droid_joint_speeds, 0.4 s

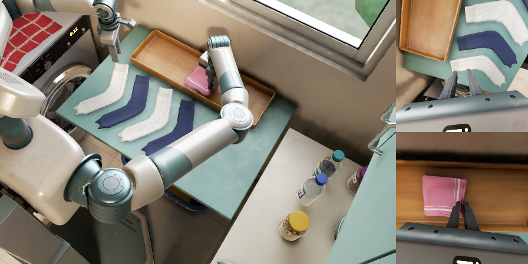R joints 77 23 -86 66 -101 84 -130, 739 -176 882, 0 -1 -100, -12 -99 1, 13. L joints 82 39 -82 106 85 -94 2, 591 185 991, 0 0 -100, -90 -44 0, 29. Torso joints 760. Base. Camera -98 -544 2205, 42 21 -88, 53 -85 5

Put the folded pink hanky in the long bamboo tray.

[0.00, -0.03, 0.00, -0.03, 0.00, 0.00, 0.00, 0.94, 0.00, 0.00, 0.00, 0.00, 0.00, 0.00, 0.00, 0.77, 0.000, 0.000, 0.000, 0.000]
